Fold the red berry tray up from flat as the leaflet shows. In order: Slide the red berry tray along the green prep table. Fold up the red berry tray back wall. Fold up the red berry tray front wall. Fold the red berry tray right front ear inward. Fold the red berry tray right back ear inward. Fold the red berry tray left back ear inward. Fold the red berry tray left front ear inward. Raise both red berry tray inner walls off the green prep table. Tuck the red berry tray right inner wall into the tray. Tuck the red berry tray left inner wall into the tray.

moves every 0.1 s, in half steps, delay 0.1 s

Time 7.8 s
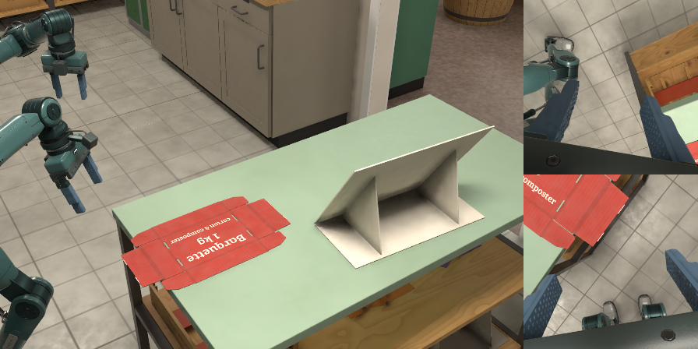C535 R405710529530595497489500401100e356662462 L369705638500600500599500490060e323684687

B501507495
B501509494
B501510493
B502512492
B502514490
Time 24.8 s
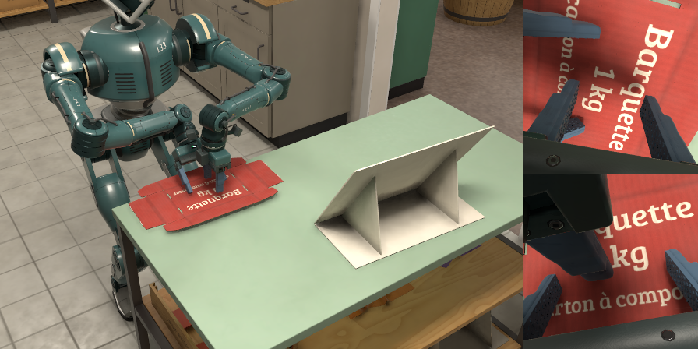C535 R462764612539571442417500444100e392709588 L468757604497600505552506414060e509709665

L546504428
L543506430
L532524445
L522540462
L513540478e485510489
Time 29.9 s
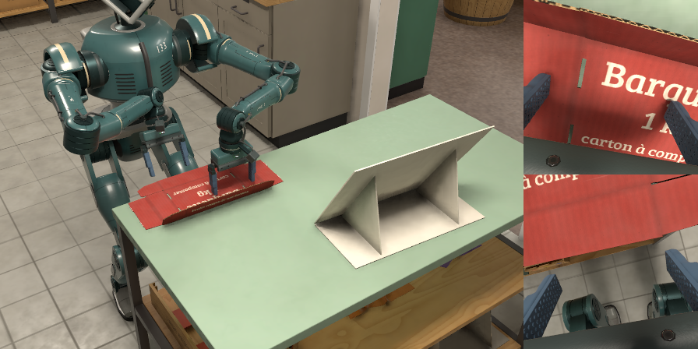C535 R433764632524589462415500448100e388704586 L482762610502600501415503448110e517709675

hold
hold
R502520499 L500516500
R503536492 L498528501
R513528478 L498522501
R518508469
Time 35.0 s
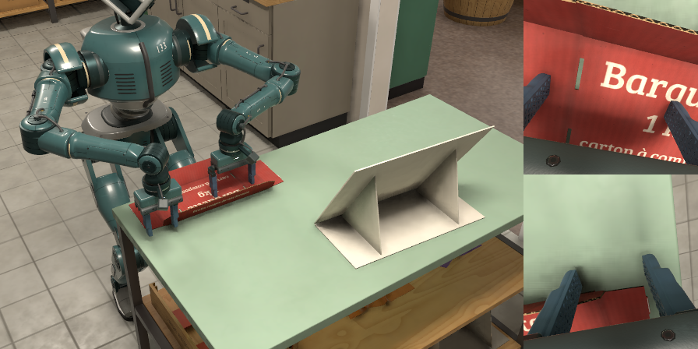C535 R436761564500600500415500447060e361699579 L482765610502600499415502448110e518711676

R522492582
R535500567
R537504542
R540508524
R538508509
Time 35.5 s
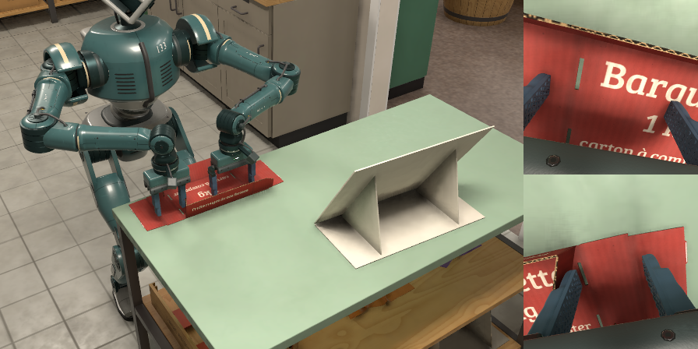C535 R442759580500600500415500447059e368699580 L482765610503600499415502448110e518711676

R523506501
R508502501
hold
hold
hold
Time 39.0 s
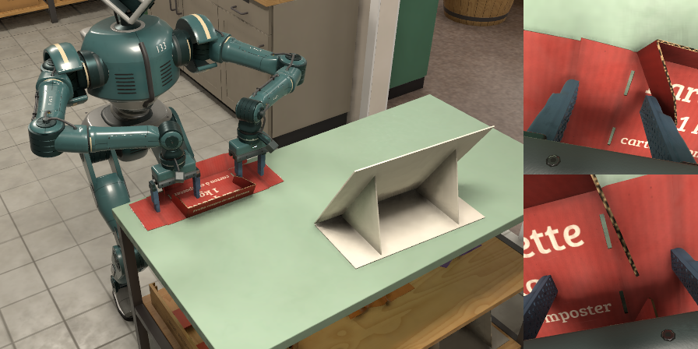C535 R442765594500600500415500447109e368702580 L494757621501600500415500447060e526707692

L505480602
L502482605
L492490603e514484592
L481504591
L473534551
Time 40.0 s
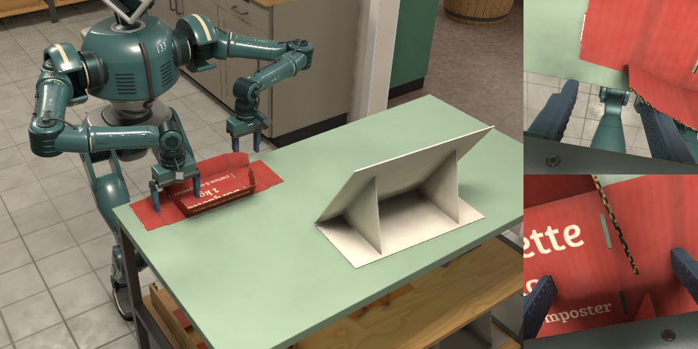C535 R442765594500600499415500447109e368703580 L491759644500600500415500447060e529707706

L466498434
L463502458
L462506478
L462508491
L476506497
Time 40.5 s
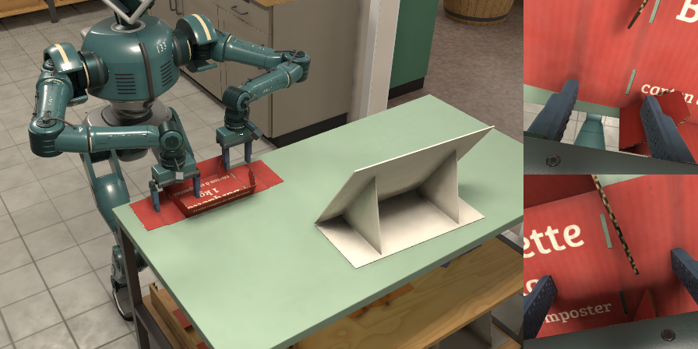C535 R442765594500600500415500447110e368703580 L482759631501600500415501447060e525709691

hold
hold
hold
hold
L502502499
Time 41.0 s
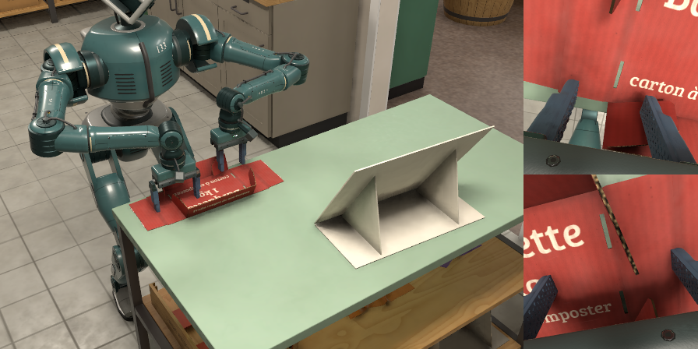C535 R442765594500600500415500447110e368703580 L480760631501600500415500447060e525710691

hold
L502502499
L502502499
hold
hold
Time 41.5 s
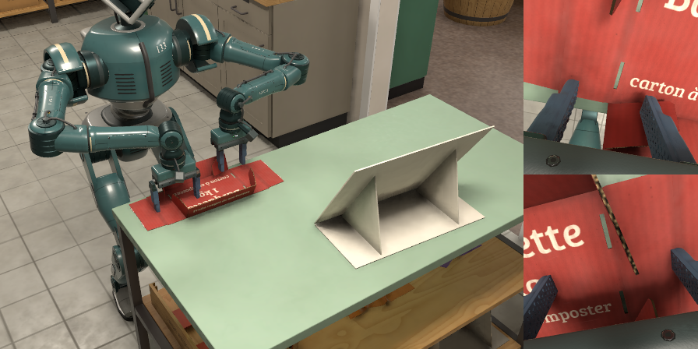C535 R442765594500600500415500447110e368703580 L480760630500600500415500447060e525710691

L536496516e515490538
R495506497501500502481 L570492531e524482570
R475476487 L584496532
R452444473500500500464 L577506518
R432436459 L558510497497500503500
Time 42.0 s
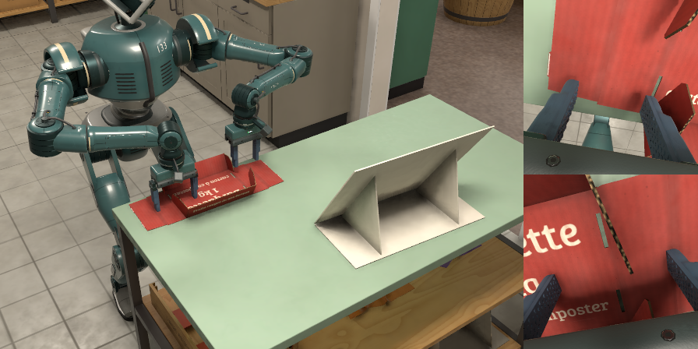C535 R439762592500600500415500447093e363700579 L494759636500600500415500447060e529707704

R422460454500500500472 L541514480497500505500
R435516459505500496500 L532516472497500505500
R452562470508500491500 L526518472495500507500
R475562484 L515520481
R492536494e486510502 L505520493
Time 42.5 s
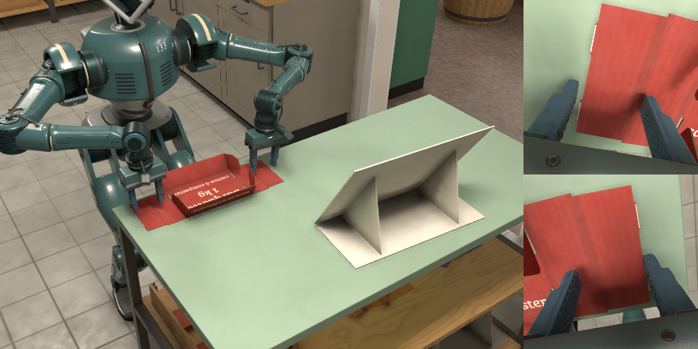C535 R422763582505600503415506447060e344702580 L504763631495600497415494447060e529709705

R500514500e497498500 L500514500
R500506500
hold
hold
R507504505 L493506498
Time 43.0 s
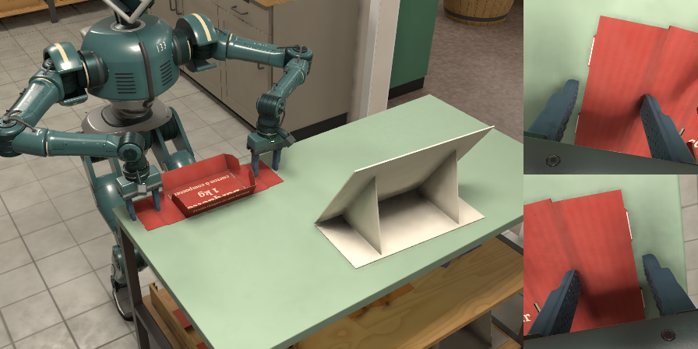C535 R422765582505600503415505447060e345702580 L504765631496600497415494447060e529710705

R514504509 L486506493
R514502509 L486504493
R508498506 L489500496
R507486505 L492488497
R505476503 L492478497
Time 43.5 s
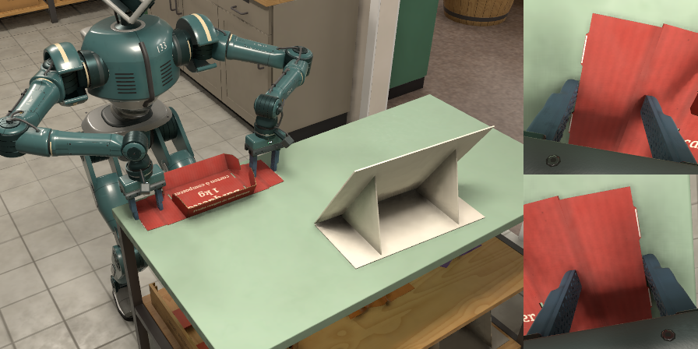C535 R424765583504600503415505447061e347702579 L503765630496600498415495447061e529710703

R500492500 L497494500
R495518497 L503518503
R500520500 L501520502
R505504503 L495504497
R510488505 L493490495
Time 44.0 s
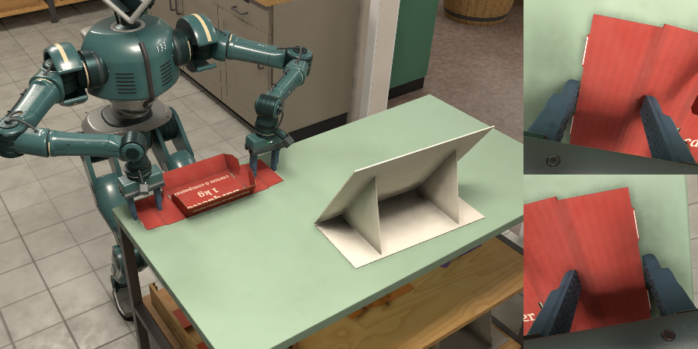C535 R424765583505600503415506447060e346702579 L503765630495600497415494447061e529710704

R510472505 L490474495
R512458508 L486460493
R516452512 L481454490
R522450513 L477450486e498478480
R527446516 L473444484e497474476
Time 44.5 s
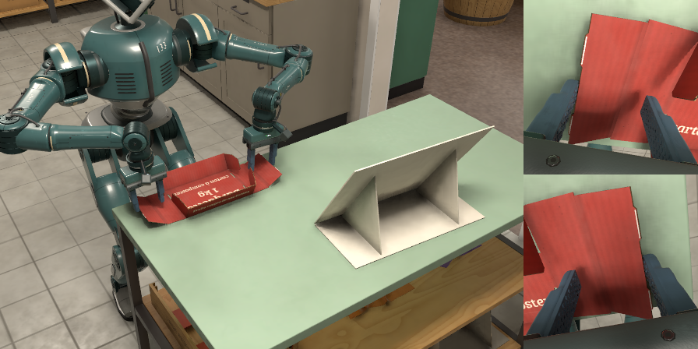C535 R426756585504600503415505447061e349698579 L500756629495600497415495447061e528706700

R537444524502500496500 L465444478e494474466
R548442530 L454444472498500504500
R554450535505500493500e544472501 L443450465495500510500
R561460537509500486500e540480503 L440458462492500512500
R564472540511500482500e533502501 L436472460489500518500
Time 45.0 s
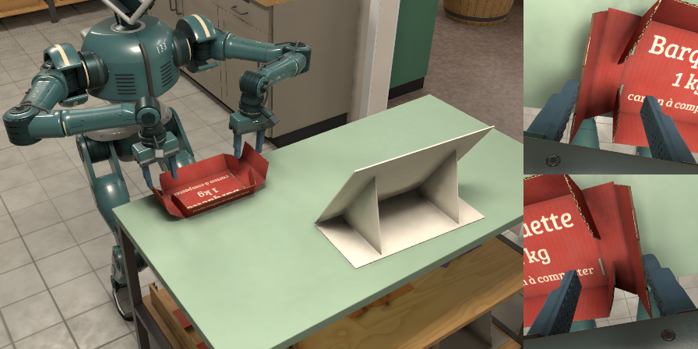C535 R438742592509599506415510448060e359692579 L489742621491599495416490447061e526701690

R563484538510500481500e527510500 L439486463487500519500
R540496524508500488500 L460494476492500512500
R514500509
hold
R500500500
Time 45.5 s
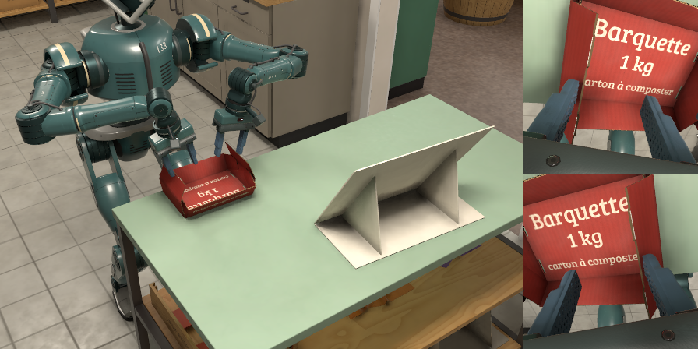C535 R448739598519598512417522449060e364693579 L478739615481598488417478448060e524702686

hold
hold
R475502484497500505500 L522502513503500495500
R451502471492500512500 L548504527508502488500
R437498465489500518500 L561500537511502482500
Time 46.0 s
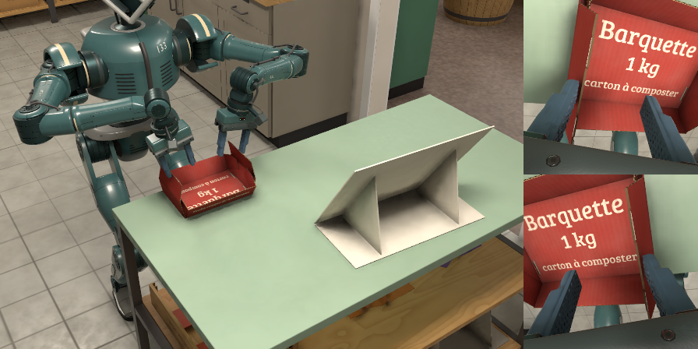C535 R443739595514599509416517448060e361692579 L483739618486599491416483448060e525701688

R436494460485500519497 L560494538513496481508
R442496458478502506500 L542494527512472492500
R452500457471502491500 L519498513509446508515
R455502457467502484500 L505504506509434516500
R455500457467500484500 L501510502509432516508
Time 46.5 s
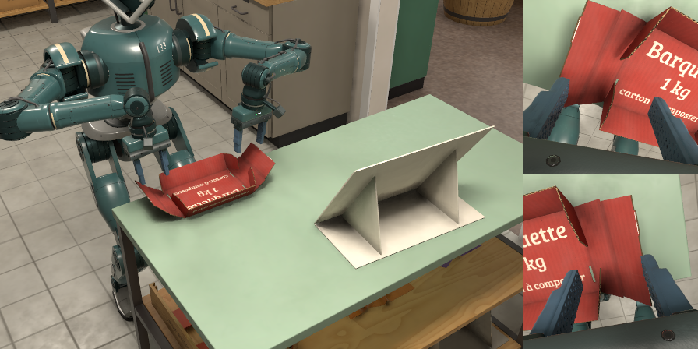C535 R428739584514598487415505447057e346691580 L493738624488599497438490422077e527700694

R455500457467500484500 L500512500509432516500
R456502456466502482496 L497512500508432515509
R457506458466502482500 L496512498508432515500e506506522
R460514461467502484500 L497514500507432517509e506506524
R475532471467502484500 L499514498507434517500e506506524
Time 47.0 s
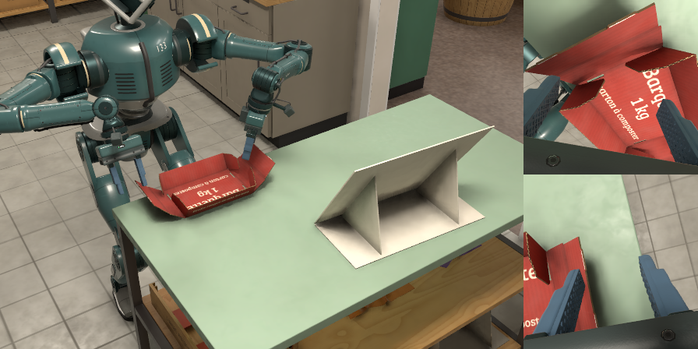C535 R416740572529586457415502447053e326694585 L492742624476597492499491400102e528703699

R490546482467502484497 L500512497508434515508
R498552489467502484500 L499512496508432515500
R502548493467500484500 L499510498508436515500
R503528497479500489500e498518501 L499508498505462509500
R502508499 L502502499501488504500
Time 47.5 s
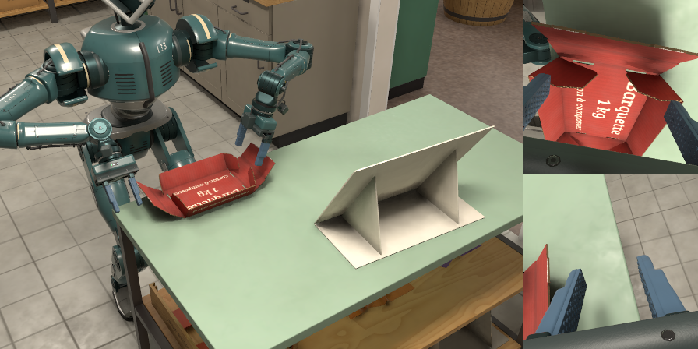C535 R415752570539566436415500448050e321703587 L492745623471594483552500415110e529705704

L500500500
L500500500500500500500
hold
hold
hold
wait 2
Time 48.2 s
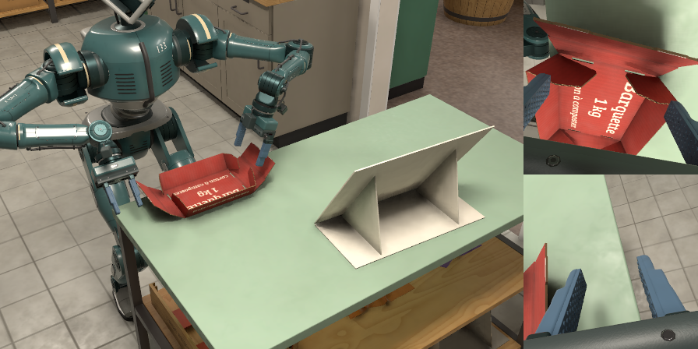C535 R415752569539566436415500448050e321703587 L492745623471594482553500415110e529705704

L498500501
hold
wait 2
R503502503500498500500 L488516495500500500491
R508502506 L475530490500498500489
R518494511 L478530490
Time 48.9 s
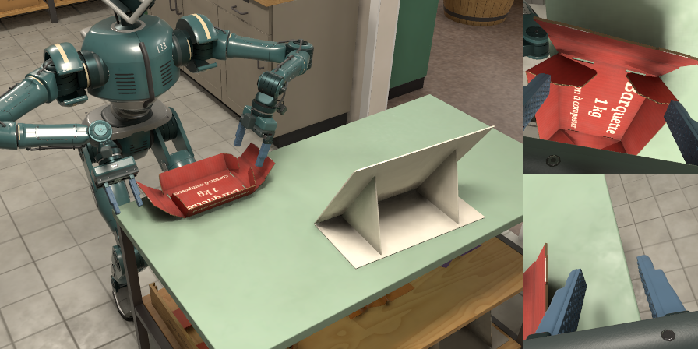C535 R416752570540566436415500447050e322703587 L490747622471594482553500415102e529706703

R529480517 L486520493
R535470522 L490510495
R538468522 L489506494
R540474524 L486506491
R541480525 L486506491500500500487
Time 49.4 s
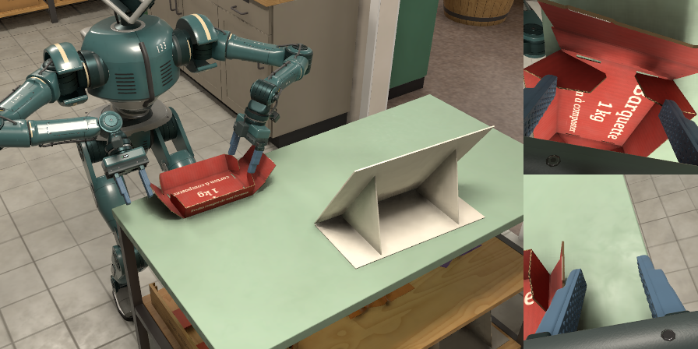C535 R424746575540566436415500447050e334701582 L486750620471594482553500415098e528707701

R538488522 L490508495
R534494521 L495510497501500502478
R529496517 L496508498
R525498516 L499508498500500500484
R514500509 L500510500
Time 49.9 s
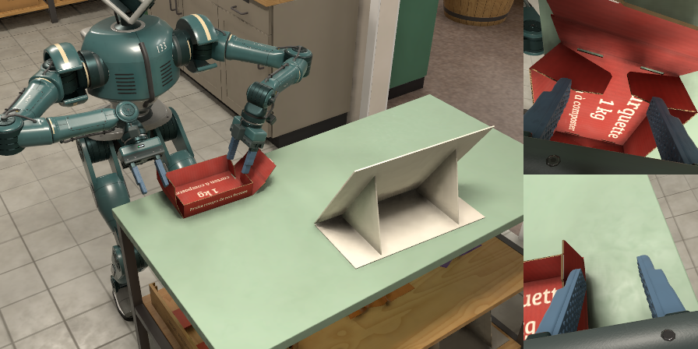C535 R433743581540566436415500447050e346701579 L484752619471594481553500416069e528708699

L500508500500502500485
R500500500 L501510502
L501510502
L501510502
hold
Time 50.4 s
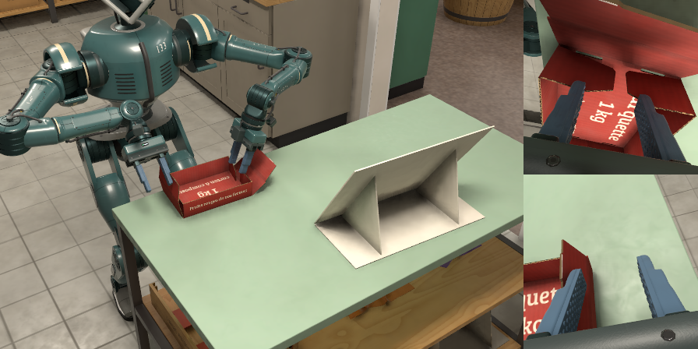C535 R434743582540566436415500447050e347701579 L484753619471594481553500415049e528709699

L501508502
hold
R504502502
R523502514500504500500
R544504528500508500500
R548514530
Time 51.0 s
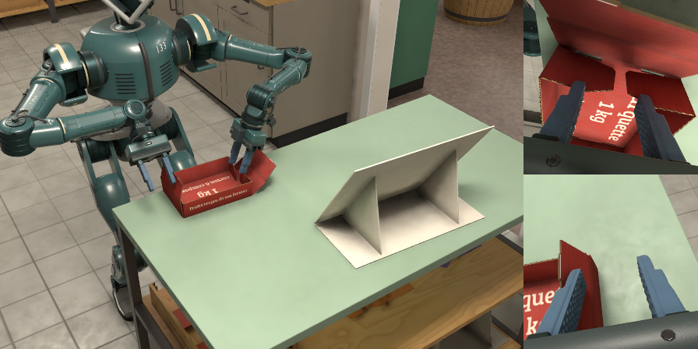C535 R439743585538566435414500450050e355702579 L484753619471594481553500415048e528709699

R542528524
R529538515
R516542510500500500500
R505544503
R497544497
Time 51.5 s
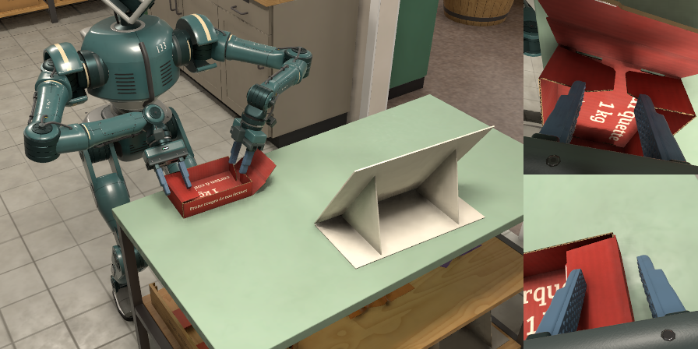C535 R445753589538565434413500451050e365707580 L484753619471594481553500415048e528709699

R492538494
R489530494 L500508500502500499500
R492522494
R493516495501500502484
hold
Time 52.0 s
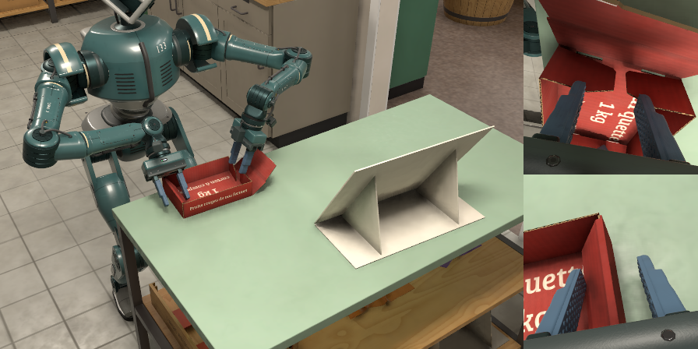C535 R443760587538566435413500450047e362711580 L484753619471594482553500415048e528709699

R499502498500500500471
hold
R499498498498500501471
R500500497 L501508502
hold
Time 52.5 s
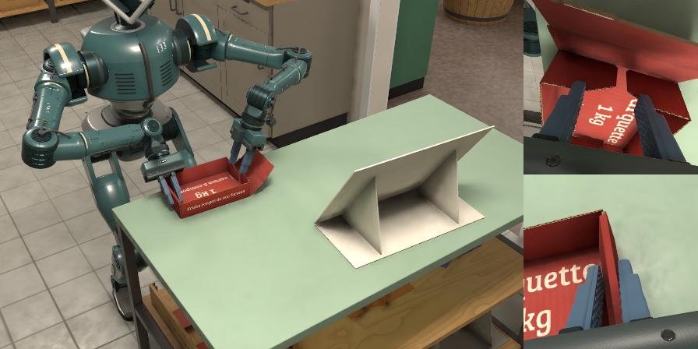C535 R443760587538565434413500450012e362710580 L484753619471594482553500415048e528709699

hold
hold
hold
R501510502
R501518502 L501504502
R501526502 L501488502
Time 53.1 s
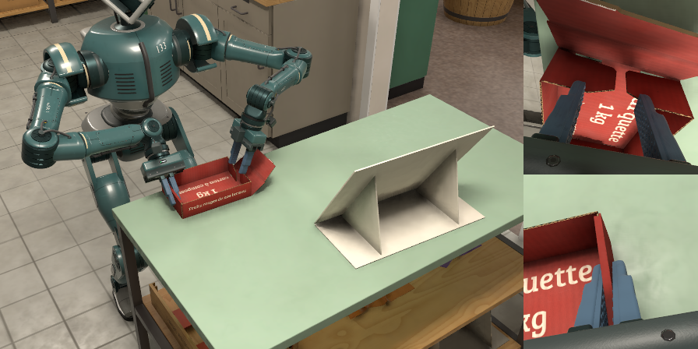C535 R443760587537565434413500450006e362711580 L484753619471594481553500415049e528709699

R501536502 L504470502502502499500
R501544502503500500509 L517456501498512489500
R501548502503500500500 L531456502493524477500
R503536497 L541458504491536465500e503462500
R503534497 L546466507490544458500
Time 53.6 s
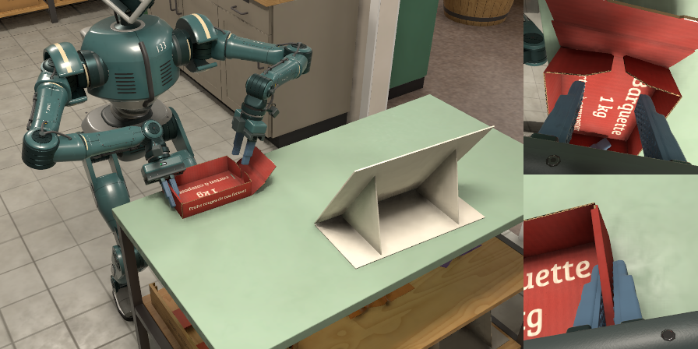C535 R443763588537567436413500450007e362712580 L488744620480596482541491409049e528702699

L555478511489548457500
L560488514489548457500
L563494517487548455500
R503530495495500497513 L560500517487548455500
R502520496 L560502517490548455500
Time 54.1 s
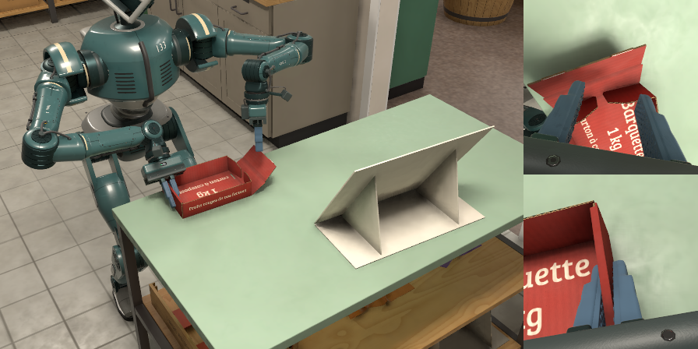C535 R443763588537568436413501450007e362712580 L503738625512596473490474404049e530699708

R502508496493500498500 L557504516490548455500
R503506495 L553510515489548457500
R503506495 L547518514489548457500
L535530506487548455500
L518544500487548455500e495512555
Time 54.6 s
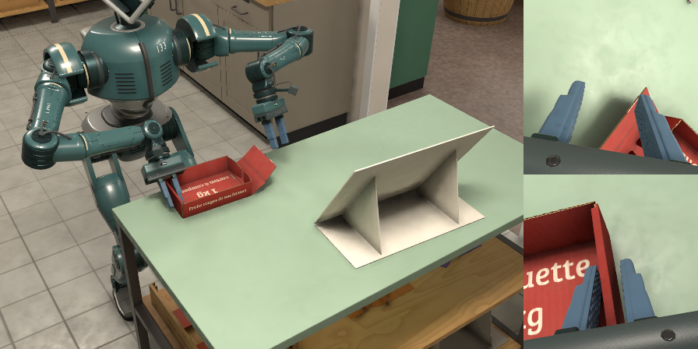C535 R443762588537567436414500450020e362711580 L518741629533582454439481423049e530701725

L508550493486546457500
L502546493488544460500
L499530496494528476500
L499510498498510491500
hold
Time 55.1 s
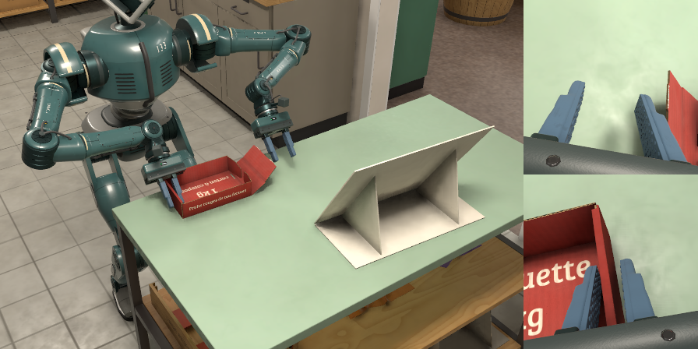C535 R443762588538567436414500450020e362711580 L519752628537566435413500451049e529704733

hold
hold
hold
L503502497
hold
hold
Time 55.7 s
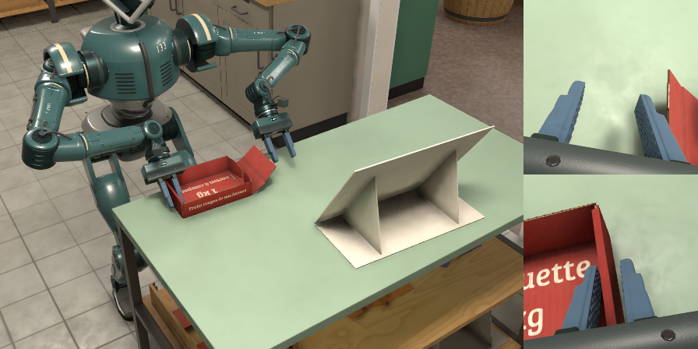C535 R443762588538567436414500450020e362711580 L519752628538566435413500450049e529704733

hold
L477484486500498500500
L454466472
L443464465
L441472466
L440480465e501494419
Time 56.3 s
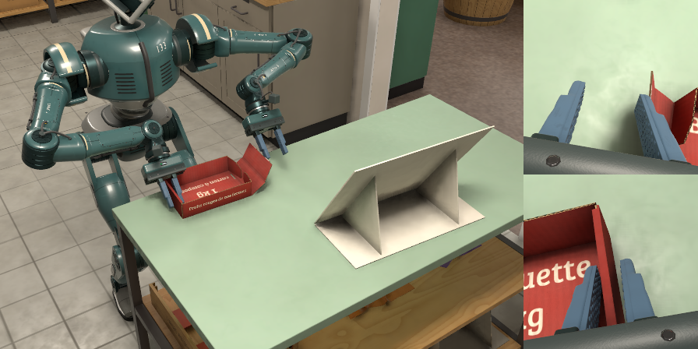C535 R443762588538567436414500450020e362711580 L510745623538565435414500449049e530705719

L437488462
L437498462
L439508463
L448518468
L459528475
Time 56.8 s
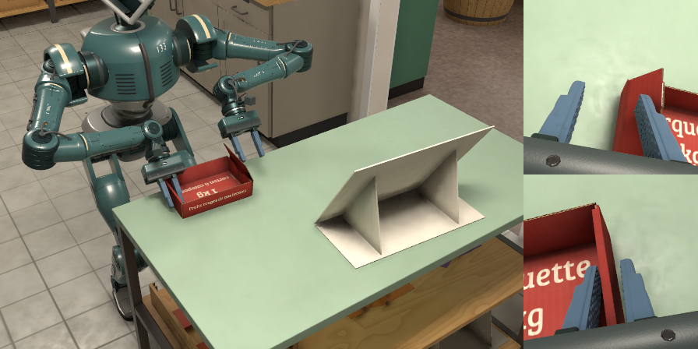C535 R443762588537567436413500450020e362712580 L493743613539565435414500449049e528706697

L471538483
L482542489e491518481
L496546495501500502500
L506544500
L510540505
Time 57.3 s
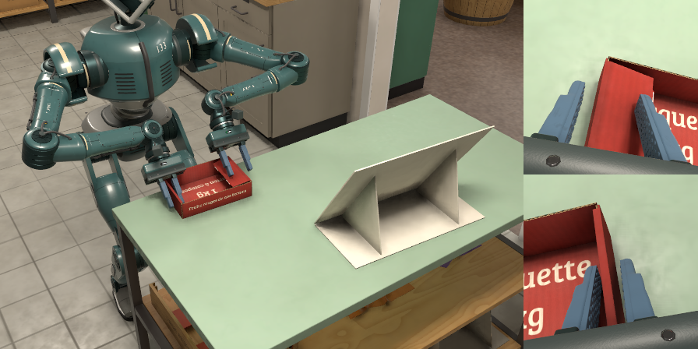C535 R443762588538567436414500450020e362711580 L488753610538565435414500449049e526712693

L511530506
L510524505
L507518502500500500485
hold
L503502500500500500472
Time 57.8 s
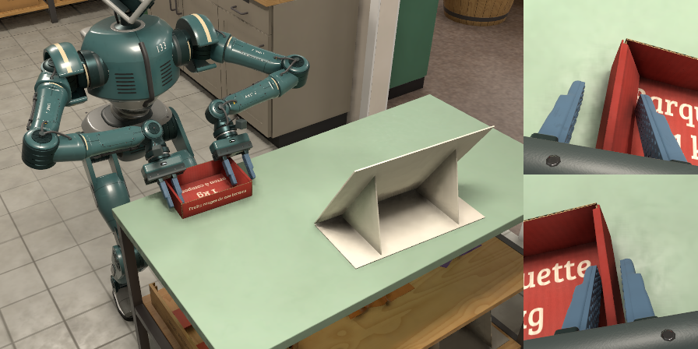C535 R443762588538567436414500450020e362711580 L490760611538565435414500449042e526715695

hold
L504498499502500499472
L507498499502498499500
L507500499
hold
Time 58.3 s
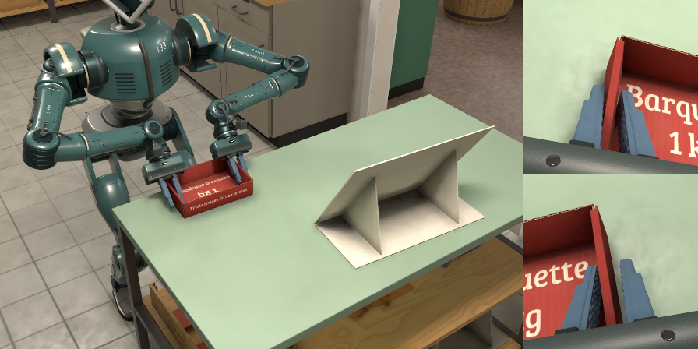C535 R443762587537567435413500450020e362711580 L490760611538566435414500449007e526714696

hold
hold
hold
R499502498 L499508498498500501509
R497490500499500498513 L499516498
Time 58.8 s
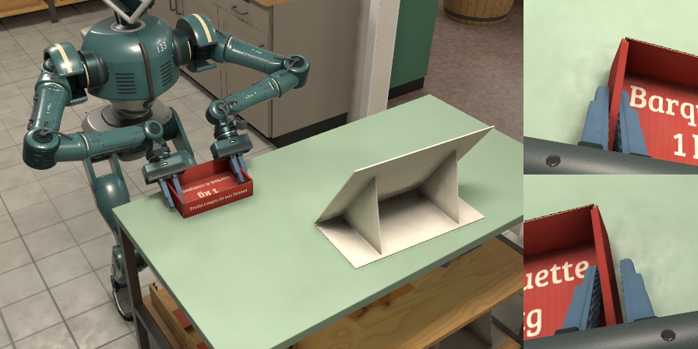C535 R443762587537567435413500450020e362711580 L490760611539565435414501450007e526714695

R492464512505500503500 L500526500
R486436526512500508523 L500532500
R475426530516498510500 L500532500e499506498
R464432526519498510517 L500536500
R453438523521500511500
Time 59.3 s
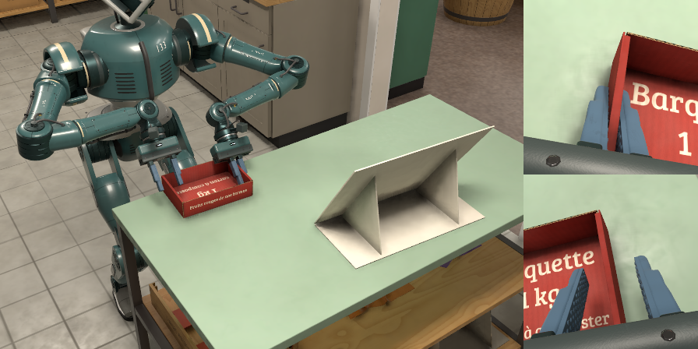C535 R437747594533576444414500450054e359702579 L490762611538566435414500449007e526715695

R446442521519500513516
R441444517519500513500
R444450515518500511500 L502532499
R465468509511500506500
R489490502505500503500
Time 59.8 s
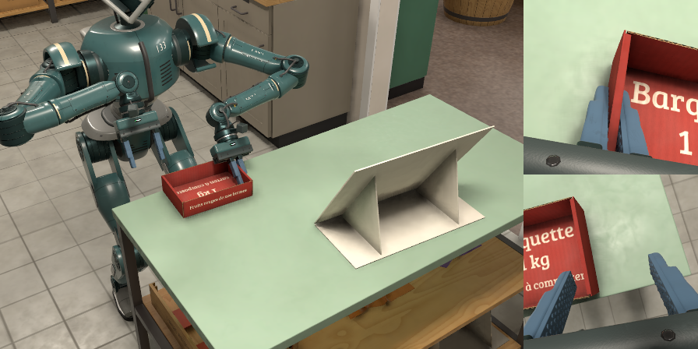C535 R423733598526586456414500449070e348694579 L490762611538567436414500449007e526715695

hold
hold
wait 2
R503502495
hold
R503502495
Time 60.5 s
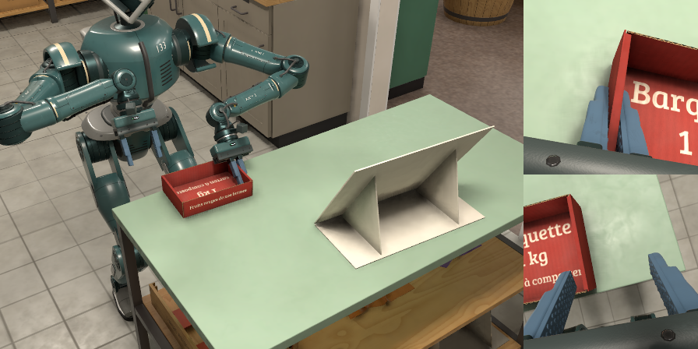C535 R423733598525587457414500449070e348694579 L490762611538567436414500449007e526715695

hold
hold
hold
R502502499 L503514500496500498514
L501494502499500498526
L495462512503500500500
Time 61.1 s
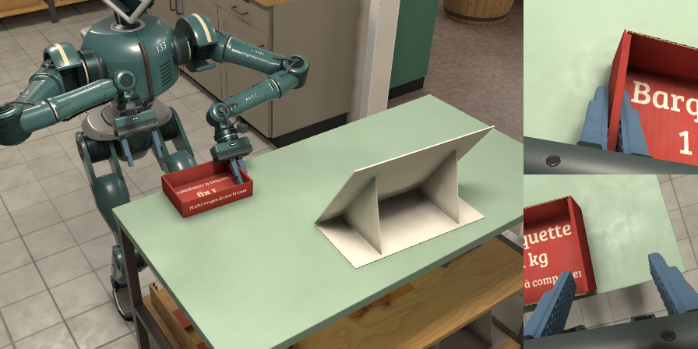C535 R423734598525587457414500450070e348694579 L490762611537568437414500450016e526714695

L488432526507500505526
R500500500 L489426539515500508500
L494430545519500510520e510448518
L502434554519500510500e512450532
Re501500502 L507440563519500510515e513454545
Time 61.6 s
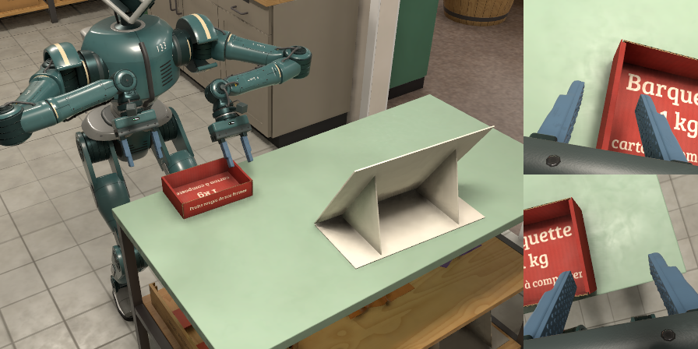C535 R424733598525587457414500449070e348693579 L488745620532578446414500449058e528703700

L513446566519500510500
L512448562518500508500
L507466539511500506500
L503488516505500503500
hold
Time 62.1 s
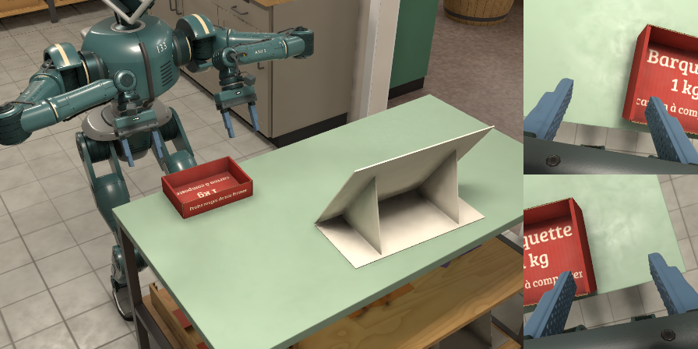C535 R424733598525587457414500449070e348694579 L490733634525586456414500449070e530696710

hold
hold
hold
hold
hold
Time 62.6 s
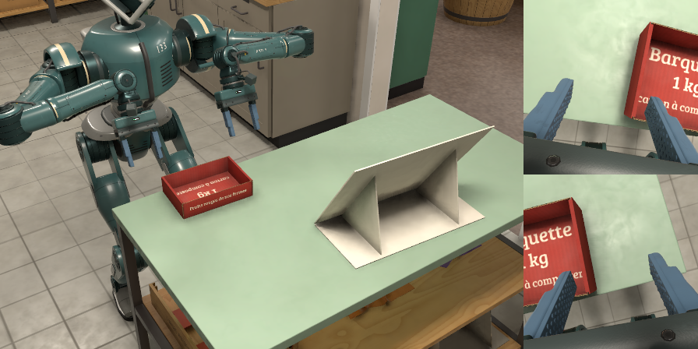C535 R424734598525587457414500449070e348694579 L490733634525587457414500449070e530696709

hold
hold
hold
hold
hold
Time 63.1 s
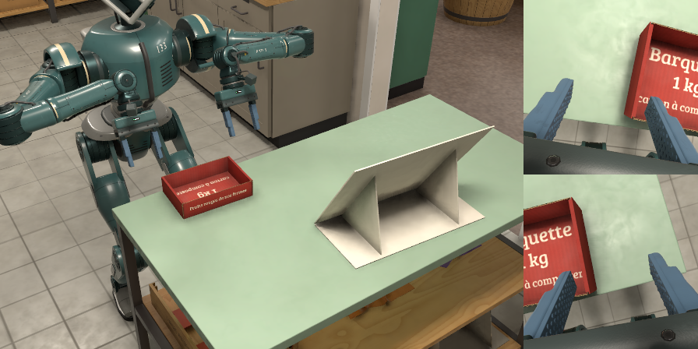C535 R424734598525587457414500449070e348694579 L490733634525587457414500449070e530696709

done
